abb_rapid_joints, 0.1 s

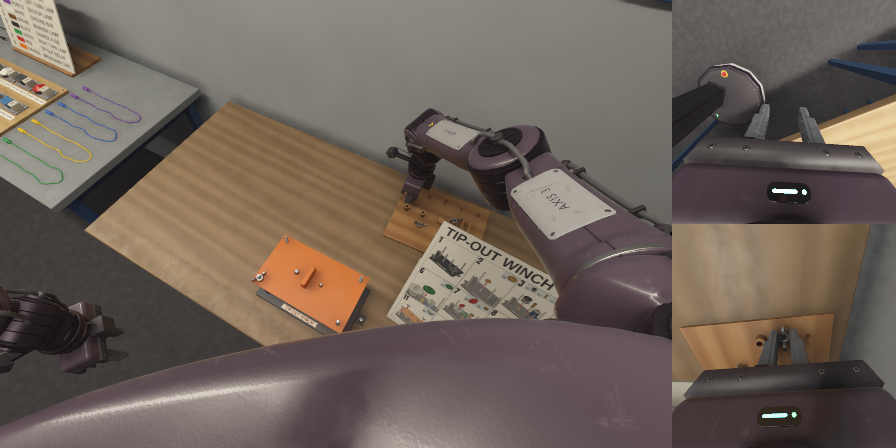R joints 68 16 -124 23 -52 25 59, 595 -323 872, 0 0 -100, 80 -60 0, 16. L joints 93 93 -131 114 -54 -15 -145, 287 418 960, 0 0 -100, 95 32 0, 41. Torso joints 921. Base. Head -10 60. Camera 122 -10 1615, 49 -9 -87, -17 -98 0
T_ROB_R: MoveAbsJ [68.4,16.4,-124.1,23.3,-51.5,24.7,59.4], vmax, fine, tool0;
T_ROB_R: g_MoveTo 15.8;
T_ROB_L: MoveAbsJ [93.4,92.6,-131.4,114.2,-54.2,-14.6,-144.7], vmax, fine, tool0;
T_ROB_L: g_MoveTo 41.4;
Set_torso [920.7];
Set_base [0.0,0.0,0.0];
Set_head [-10.0,60.0];

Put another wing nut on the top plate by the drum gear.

T_ROB_R: MoveAbsJ [72.0,21.5,-119.8,32.9,-54.3,18.8,58.3], vmax, fine, tool0;
T_ROB_R: g_MoveTo 0.0;
T_ROB_L: MoveAbsJ [93.4,92.7,-131.4,114.3,-54.2,-14.7,-144.7], vmax, fine, tool0;
Set_base [-0.1,-0.1,0.0];
